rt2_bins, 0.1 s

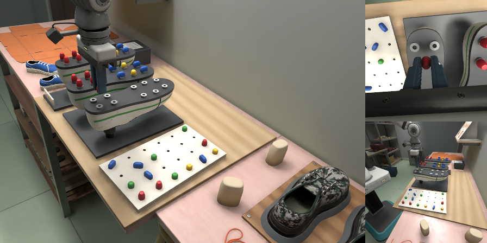R 487 262 192, 0 0 -100, -29 96 0, 14. Camera 407 -384 558, 36 72 -59, 92 -39 9

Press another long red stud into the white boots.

0 124 130 128 128 128 128 255
